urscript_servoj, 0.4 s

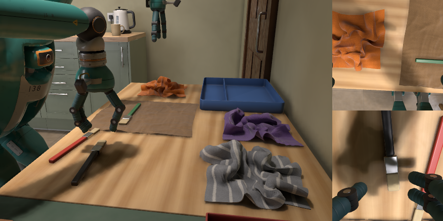R joints 96 85 -67 121 93 -83 -122, 448 -260 65, 0 1 -100, -100 -3 0, 49, tips 0 -34 146, 12 33 147, -12 32 146. L joints 159 -16 120 98 -113 -94 44, 509 201 242, 0 0 -100, 0 -100 0, 126, tips 0 75 145, 12 -74 147, -12 -74 147. Torso joints 367. Base. Camera 710 -861 318, -15 93 -32, 99 16 -1
servoj([1.6769, 1.4753, -1.1728, 2.1079, 1.6206, -1.4527, -2.1368]) # right
rq_move(155) # right
set_thumb([0.000, -0.034, 0.146]) # right
set_index([0.012, 0.033, 0.147]) # right
set_middle([-0.012, 0.032, 0.146]) # right
servoj([2.7720, -0.2762, 2.0862, 1.7104, -1.9690, -1.6346, 0.7682]) # left
rq_move(0) # left
set_thumb([0.000, 0.075, 0.145]) # left
set_index([0.012, -0.074, 0.147]) # left
set_middle([-0.012, -0.074, 0.147]) # left
set_torso([0.367])
set_base([0.000, 0.000, 0.0000])

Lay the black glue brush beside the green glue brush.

servoj([1.5993, 1.5948, -1.1682, 2.0870, 1.6221, -1.3932, -2.3367]) # right
